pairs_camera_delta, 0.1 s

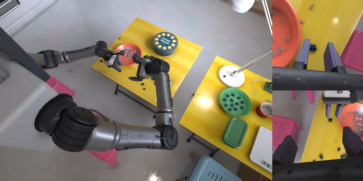R -9 -114 893, -72 0 69, 21 -95 21, 94. L -114 -161 1063, 53 49 69, -29 87 -40, 31. Base. Camera 1525, -2 -42 -91

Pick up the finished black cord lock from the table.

R: position x=+0 y=+0 z=+0 | L: position x=-1 y=-1 z=+0 rotation rx=+0.0 ry=+0.4 rz=-0.2
